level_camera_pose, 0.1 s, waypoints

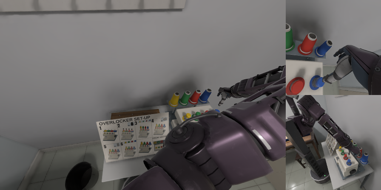R 466 441 384, 0 100 -1, 42 1 91, 48, tips 12 -2 104, 13 81 105, 5 37 62, -8 34 55, -18 33 50. Base. Head -45 46. Camera 751, 0 72 69, 100 0 0
R617610346500600499542501591048t500500500i500500500m500500500r500500500l500500500 B500500500 E500500

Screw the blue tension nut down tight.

R613604337500600500539500592049t500499500r500500501l500501499 E501500
